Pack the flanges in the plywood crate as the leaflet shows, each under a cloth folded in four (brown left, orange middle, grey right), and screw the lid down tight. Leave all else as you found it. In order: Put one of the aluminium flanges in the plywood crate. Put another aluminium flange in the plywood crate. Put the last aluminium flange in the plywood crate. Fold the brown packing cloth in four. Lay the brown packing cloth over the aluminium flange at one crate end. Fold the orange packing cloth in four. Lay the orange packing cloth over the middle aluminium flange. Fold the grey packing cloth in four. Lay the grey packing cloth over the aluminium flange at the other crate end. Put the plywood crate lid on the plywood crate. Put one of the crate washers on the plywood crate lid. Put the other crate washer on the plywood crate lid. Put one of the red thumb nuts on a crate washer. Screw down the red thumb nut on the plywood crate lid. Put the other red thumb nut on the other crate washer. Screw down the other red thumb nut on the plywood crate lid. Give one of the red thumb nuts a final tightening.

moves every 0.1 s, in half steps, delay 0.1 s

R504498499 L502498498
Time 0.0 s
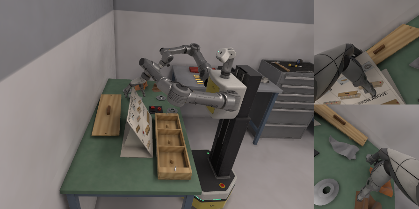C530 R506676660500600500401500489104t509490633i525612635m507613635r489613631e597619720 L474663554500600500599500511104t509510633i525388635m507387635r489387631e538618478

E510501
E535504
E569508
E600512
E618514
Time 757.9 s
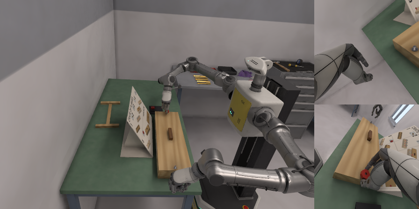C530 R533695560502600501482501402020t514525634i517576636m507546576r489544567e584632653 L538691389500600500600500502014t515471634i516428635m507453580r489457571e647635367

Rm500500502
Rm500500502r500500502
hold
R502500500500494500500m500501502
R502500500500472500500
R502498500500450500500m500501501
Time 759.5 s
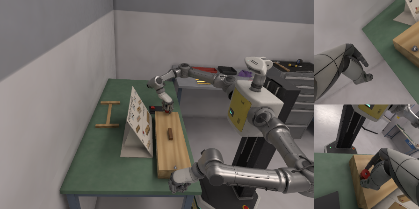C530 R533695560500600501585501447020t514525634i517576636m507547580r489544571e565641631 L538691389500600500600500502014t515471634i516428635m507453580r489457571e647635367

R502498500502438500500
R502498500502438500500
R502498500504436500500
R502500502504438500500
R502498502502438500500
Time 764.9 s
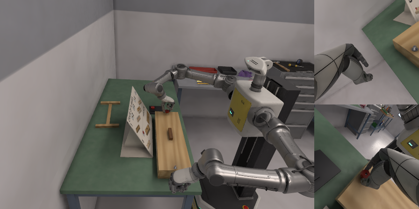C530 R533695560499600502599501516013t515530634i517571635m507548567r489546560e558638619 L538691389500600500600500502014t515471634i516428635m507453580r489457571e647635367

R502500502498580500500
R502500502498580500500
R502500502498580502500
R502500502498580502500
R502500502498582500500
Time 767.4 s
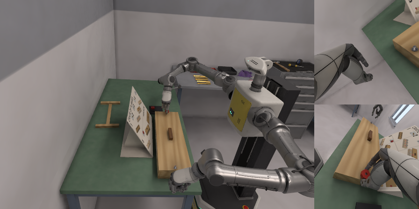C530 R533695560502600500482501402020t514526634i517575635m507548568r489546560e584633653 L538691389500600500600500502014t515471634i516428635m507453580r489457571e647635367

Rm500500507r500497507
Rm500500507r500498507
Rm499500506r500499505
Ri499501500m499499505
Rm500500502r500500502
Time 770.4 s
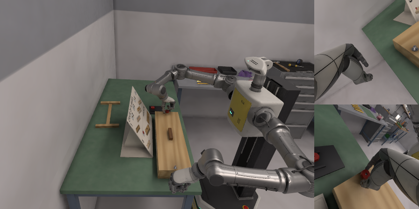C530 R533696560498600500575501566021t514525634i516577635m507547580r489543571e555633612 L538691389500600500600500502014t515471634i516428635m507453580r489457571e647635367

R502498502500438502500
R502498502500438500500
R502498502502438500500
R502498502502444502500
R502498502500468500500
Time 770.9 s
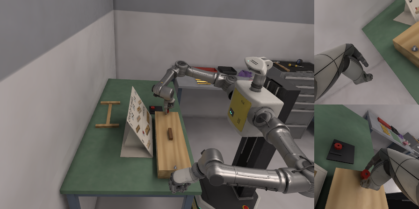C530 R533696560498600500526501596021t514525634i516577635m507547580r489543571e556628611 L538691389500600500600500502014t515471634i516428635m507453580r489457571e647635367

R502498502500490500500
hold
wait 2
R502498502
hold
hold
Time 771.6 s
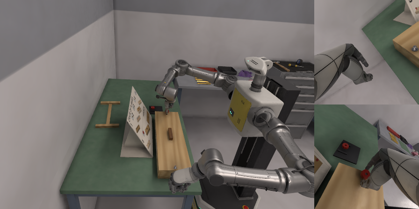C530 R533695560498600500517501598021t514525634i516577635m507547580r489543571e556627612 L538691389500600500600500502014t515471634i516428635m507453580r489457571e647635367

Rt500503500i500498500
Rt501506500i500495500
hold
Rt501505500i500495500
Rt500499500i500495500
Rt500501500i500498500
Rt501506498i501495498m500500499r500500499
Rt501511497i501491497m500500496r500500497
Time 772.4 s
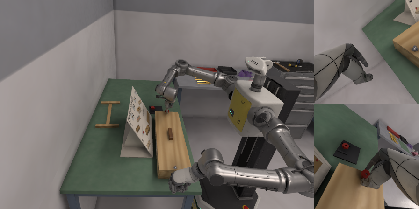C530 R533695560498600500517501598014t515529634i516572636m507547580r489543571e556627612 L538691389500600500600500502014t515471634i516428635m507453580r489457571e647635367

Rt501512497i501489497
Rt501511497m500500496r500500497
Rt501511497m500500497r500500497
Rt501511497m500500497r500500497
Rt501511497m500500497r500501497
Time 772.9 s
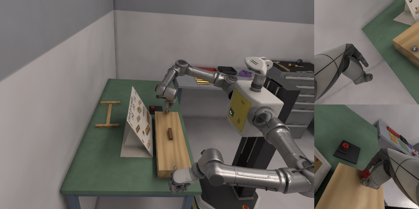C530 R533696560498600500517501598013t515530634i516571635m507547574r489543566e556627612 L538691389500600500600500502014t515471634i516428635m507453580r489457571e647635367

Rt501511498m500500497r500501497
Rt501511498m500500497r500501497
Rt501511498m500500497r500501497
Rt501511497m500500497
hold
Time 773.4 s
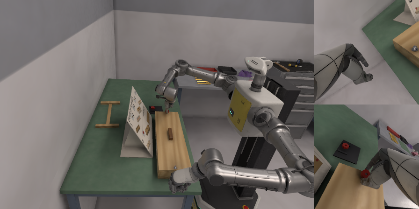C530 R533696560498600500517501598013t515530634i516571635m507547569r489545561e556627612 L538691389500600500600500502014t515471634i516428635m507453580r489457571e647635367

Rt501511497m500501498r500502499
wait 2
R502498502500508500500
R502498502500534500500
R502498502498558500500
R502498502498570500500
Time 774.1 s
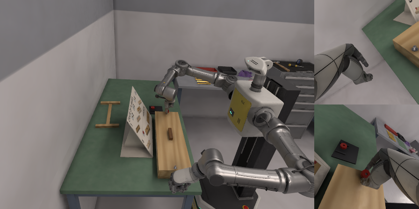C530 R533696560498600500534501594013t515530634i516571635m507548568r489547560e555630611 L538691389500600500600500502014t515471634i516428635m507453580r489457571e647635367

R502500502500572500500
R502500502500572500500
R502498502500572500500
R502500502498572500500
R502500502498572502500
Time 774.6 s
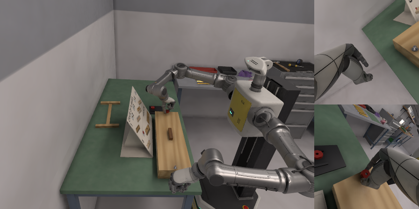C530 R533696560498600502585500553013t515530634i516572635m507548568r489547560e556635614 L538691389500600500600500502014t515471634i516428635m507453580r489457571e647635367

R502498502498572502500
R502498502498572500500
R502500502498570500500
R502500502498564500500
R502498502498538500500t501511497m500501500
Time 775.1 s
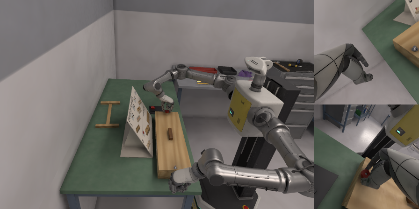C530 R533696560499600503599501489013t515530634i516572635m507548568r489547560e560639623 L538691389500600500600500502014t515471634i516428635m507453580r489457571e647635367

R502498502498514500500t501511497
Rt501511497
Rt501511497
Rt500507498i501492498
Rt500502500i500498500
Rt500499500i500501500
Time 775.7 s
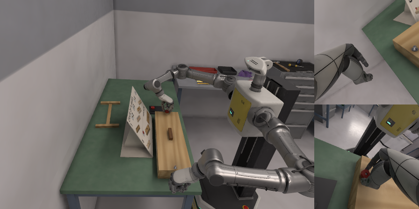C530 R533696560500600502597501477016t515529634i516573635m507549567r489547560e561640625 L538691389500600500600500502014t515471634i516428635m507453580r489457571e647635367

hold
Ri500501500
Rt500499500i500501500
Rt500497500i500503500
Ri500503500
Ri500502500m500499502r500499502
Rt500499500m500498507r500497506
Rt500499500m500498508r500497507
Rm500499508r500498507
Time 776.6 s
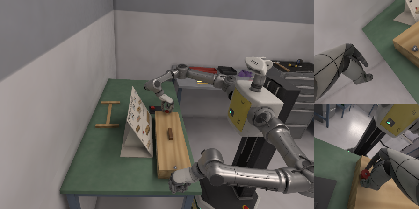C530 R533696560499600502597501477020t515526634i516576635m507547572r489545564e561640625 L538691389500600500600500502014t515471634i516428635m507453580r489457571e647635367

Rm500500505r500499505
hold
Rm500500502r500500502
Rt500502500i500498500m500500502
Rt501504500i500495500
Rt501504500i500495500
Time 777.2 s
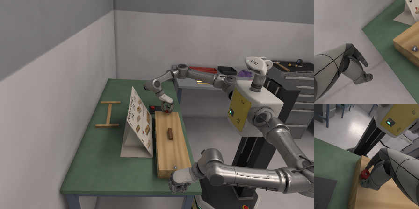C530 R533696560499600502597501477017t515527634i516575635m507546580r489543571e561640625 L538691389500600500600500502014t515471634i516428635m507453580r489457571e647635367

Rt500504500i500495500
Rt500503500i500499500
Rt500501500i501496499
Rt500507499i501491498m500501498r500500498
Rt501512497i502486496m500500496r500500497
Rt501513496i502485496r500500497
Rt501514496i502484496m500500497r500500497
Rt501514496i502485496m500500497r500500497
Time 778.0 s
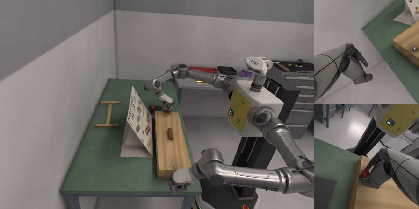C530 R533696560499600502597501477012t515530634i517571635m507547576r489543568e561640625 L538691389500600500600500502014t515471634i516428635m507453580r489457571e647635367

Rt501514497m500500497r500500497
Rt501514497m500500497r500501497
Rt501514497m500500497r500501497
Rt501514496m500500497r500501497
Rt501514496m500500497r500501497
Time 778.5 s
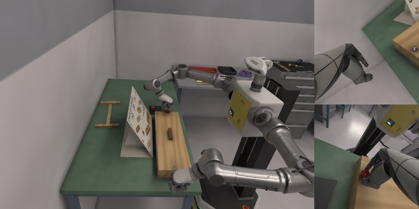C530 R533696560500600502597501477012t515530634i517571635m507547571r489544563e561640625 L538691389500600500600500502014t515471634i516428635m507453580r489457571e647635367

Rt501514496m500501497
Rt501513496r500501498
Rt501513496m500501499r500501499
Rt501513497
Rt501514497r500501500
Rt501514497
R502500502500508500500t501514496
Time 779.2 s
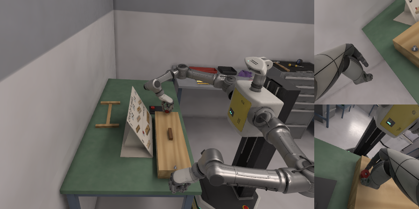C530 R533696560500600502597501477013t515530634i517571635m507548568r489547560e561640625 L538691389500600500600500502014t515471634i516428635m507453580r489457571e647635367

R502500502500520500500t501514496
R502500504500528502500t501514496
R502500502500532502500t501514496
R502500502500532500500t501513497
R502500504498532500500t501514496
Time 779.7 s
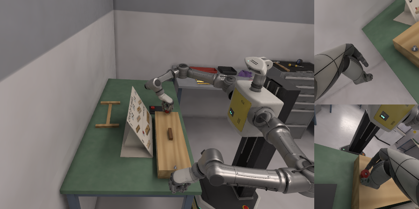C530 R533696560499600503590502457013t515530634i517571635m507548568r489547560e564640630 L538691389500600500600500502014t515471634i516428635m507453580r489457571e647635367

R502500502498530502500t501514496
R502498502500530502500t501514496
R502498502500532500500t501514497
R502500502498532500500t501514497
R502500502498532502500t501514496
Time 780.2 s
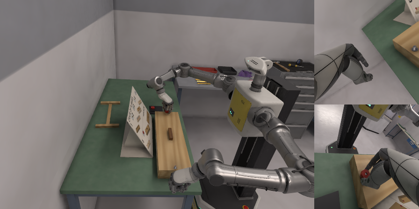C530 R533696560500600503574502433013t515530634i517571635m507548568r489547560e568640636 L538691389500600500600500502014t515471634i516428635m507453580r489457571e647635367

R502498504500532502500t501514496
R502500504500530502500t501514496
R502500502498530502500t501514496
R502498502498532502500t501514496
R500498504500532500500t501514496
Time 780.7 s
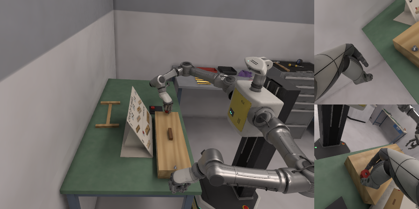C530 R533696560499600502552502415013t515530634i517571635m507548568r489547560e573639642 L538691389500600500600500502014t515471634i516428635m507453580r489457571e647635367

R502500502500530500500t501514496
R502498502498530502500t501514496
R502498502498524502500t501514496
Rt501515496
hold
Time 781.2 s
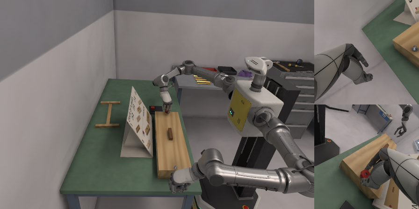C530 R533696560500600502530502404013t515530634i517571635m507548568r489547560e577638646 L538690389500600500600500502014t515471634i516428635m507453580r489457571e647635367

hold
R502498502500506500500
R502498502500522500500
R502500502500538502500
R502498502500546502500
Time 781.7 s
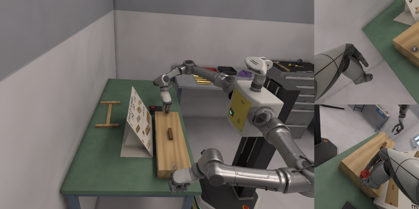C530 R533696560500600502519502402013t515530634i517571635m507548568r489547560e579637649 L538691389500600500600500502014t515471634i516428635m507453580r489457571e647635367

R502498502500548502500
R502498502500548502500
R502498502498544502500
R502498502498526502500
hold
